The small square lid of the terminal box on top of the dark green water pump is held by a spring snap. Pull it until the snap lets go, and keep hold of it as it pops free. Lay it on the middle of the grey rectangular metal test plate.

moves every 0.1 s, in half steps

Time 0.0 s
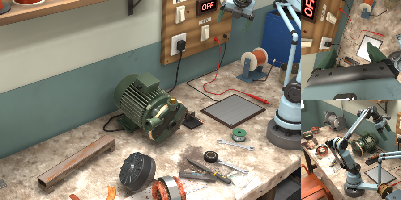C531 R580654653492586550594524474094

hold
R489502494502496499500
R473504481501490497500
R451508464503482497500
R430512451504474494500
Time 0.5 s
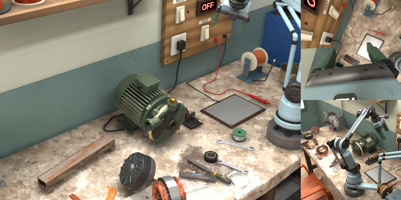C531 R574655649489586551596522482094

R414516438506468493500
R405516431508464492500
R400516426508462494500
R400518425508462494500
R397518424506462493500
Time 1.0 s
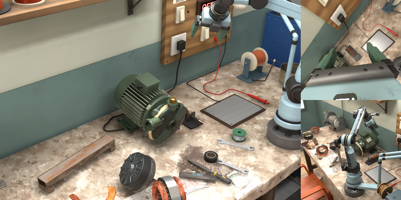C531 R551659632479583552598517512094

R398518425506462493500
R398518425508462494500
R400520425508462494500
R400522425508462494500
R400524425508462494500
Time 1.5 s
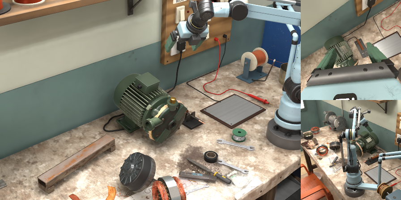C531 R527664614468581549590509543094

R399526427511462495500
R399530429511462495500
R407534437509466496500
R424536451507472497500
R445532471506480498500
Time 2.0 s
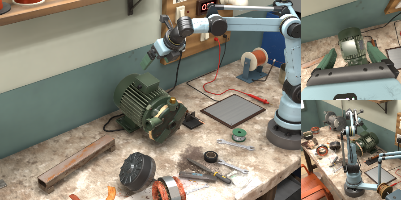C531 R505671599458578546575501566094

R467526488504486498500
R484518498502492499500
R494510500
hold
hold
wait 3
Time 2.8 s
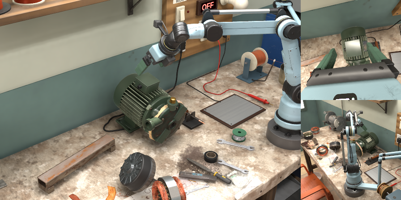C531 R502675598457578545572500569094

R498510505499498503500
R496524510
R492542518500498504500
R491550519
R490544517
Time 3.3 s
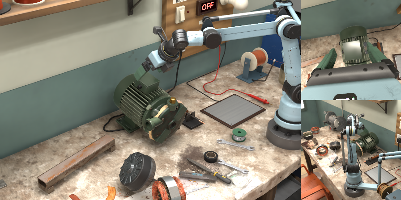C531 R501682601454577544571502570094

R492532512500500500486
R494520507
R497512503
hold
hold
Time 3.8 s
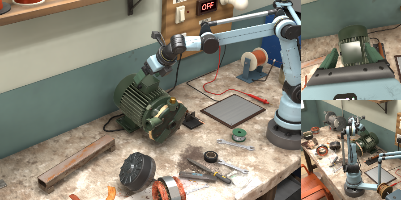C531 R500686603454577544571502570080

hold
R500500500500500500460
R500500500500500500460
R500500500500500500460
R500500500500500500490
R500500500500500500490
R500500500500500500490
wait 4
R502494499
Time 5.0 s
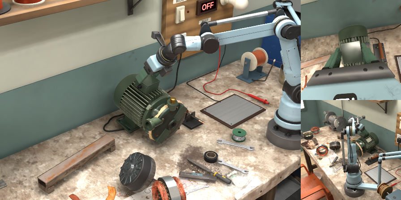C531 R500686603454577544571502570063

R502486499
R503476497
R505470496
R507468497
R511464500
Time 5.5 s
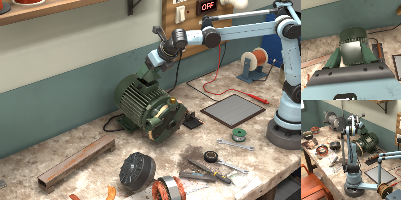C531 R501680602454577544571502570063

R515468500
R517474504
R512486504
hold
hold
hold
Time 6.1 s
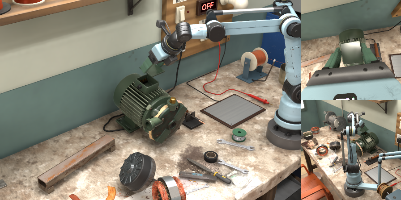C531 R503676603454577544571502570063

R519504509500506500500
R541510520498512501500
R568518533497518499500
R584526541495524498500
R598536548495530498500
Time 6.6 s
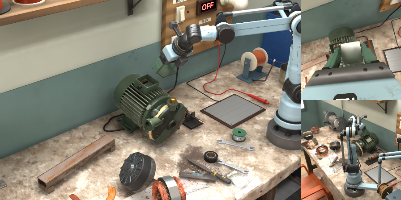C531 R517680609460578548580503560063

R606542552495532498500
R608548553495532498500
R608550553494532496500
R606554552494534496500
R605556550494534496500
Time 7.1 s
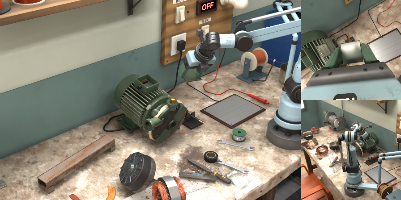C531 R542692622475581553593504537063

R602560549495534498500
R602564547495532498500
R599566546495532498500
R596568545494532496500
R594574544494534496500
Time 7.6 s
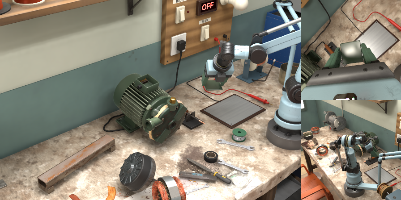C531 R566708633491584553599504511063

R593578542495534498500
R588584540495534498500
R582586535495532498500
R567584531495528498500
R552578522495522498500
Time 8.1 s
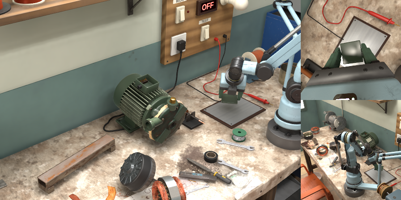C531 R585728642505586550599503485063

R534564514
R521552509
R509536505500502500500
R503524501
R500514500
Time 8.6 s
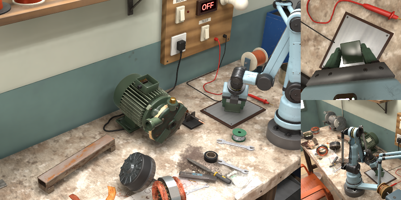C531 R589738644508587549598502481063

R500510500
hold
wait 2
R500502500500498500513
hold
hold
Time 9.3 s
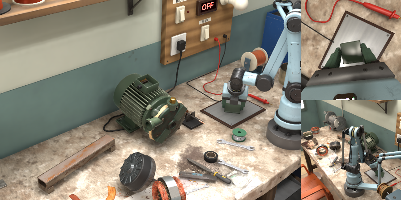C531 R589739644508587549598501481063

hold
hold
hold
R499492498501500502518
R498474496
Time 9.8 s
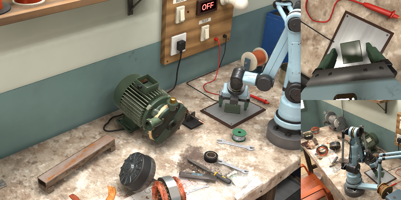C531 R589738643508587549598501481094

R498452490
R498436484
R498426479
R496422476
R495422472
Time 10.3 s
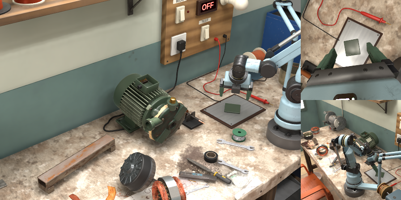C531 R588722639508587549598502481094

R495432472
R497446477
R498468486
hold
hold
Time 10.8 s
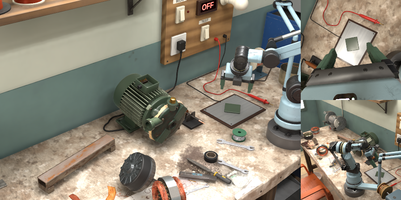C531 R587713635508587549598502481094

hold
hold
hold
hold
hold
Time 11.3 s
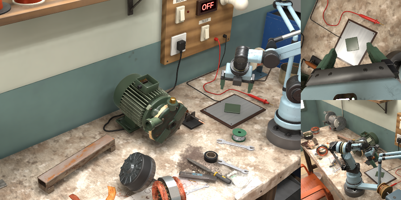C531 R587713635508587549598502481094

hold
hold
hold
hold
hold
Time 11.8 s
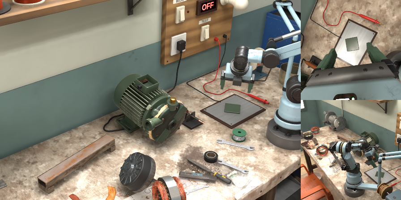C531 R587713635508587549598502481094

done
